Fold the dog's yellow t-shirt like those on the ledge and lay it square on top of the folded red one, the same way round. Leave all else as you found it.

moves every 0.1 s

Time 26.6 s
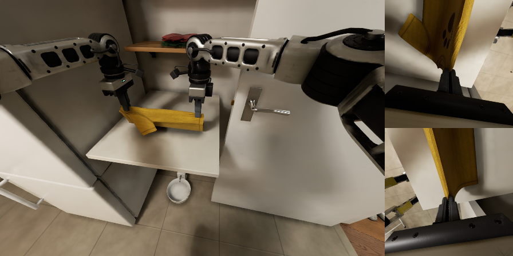C540 R505571350500600500516500599004e559516302 L435571361500600500485500401004e407520295

hold
hold
hold
hold
hold
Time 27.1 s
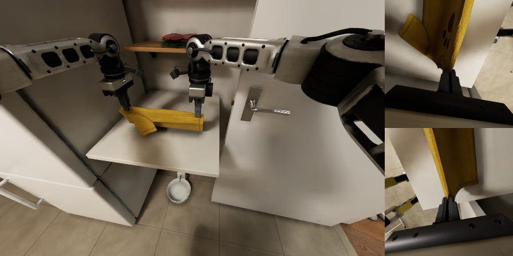C540 R505571350500600500516500599004e559516302 L435571361500600500485500401004e407520295

hold
hold
hold
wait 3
R501494496501500500500 L501494497
R501488492 L501488494501501500500
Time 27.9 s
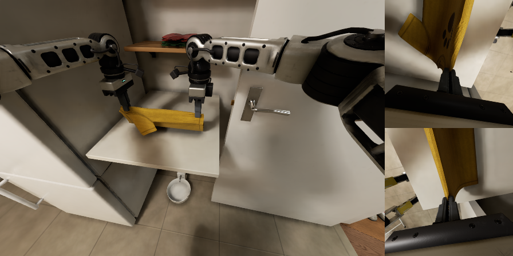C540 R506570349500600500516500599004e560516302 L435570361500600499485499401004e407520295

R501484489501501499500 L501483492
R501483488 L501482491500501500500
R502481487500501500500 L502481490500501500500
R502480486501501500500 L502479489501501500500
R501478483501501500500 L502478487501502500500
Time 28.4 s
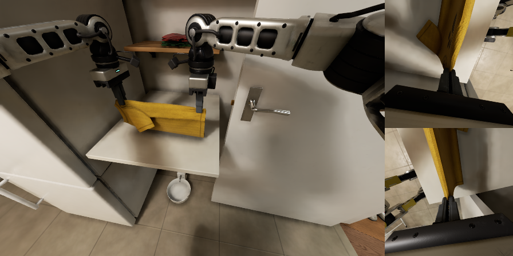C540 R506560342501600502518498598004e565510300 L436560355500600501482501402004e403515291

R500478482500502500500 L501478485
R500479481500502500500 L501479485501501499500
R500478480501501499500 L501479484501502499500e492489489
R499478479501501499500e506483491 L500479482
R499479478501502500500 L500479482501502500500
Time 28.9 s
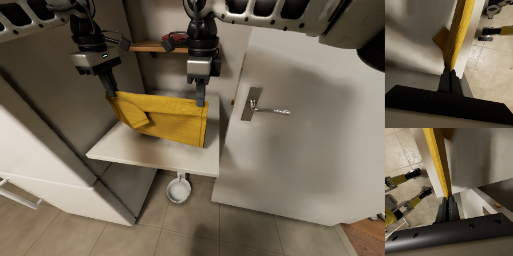C540 R506548332501600503520496598004e569501296 L436548347500600503479503402004e398510286

R499481478501502500500 L500480482
R499482477 L499481481501501500500
R498482476501501499500 L499482480501502500500
R498483476501502499500 L499483479501502499500
R498484476501502500500 L498484479
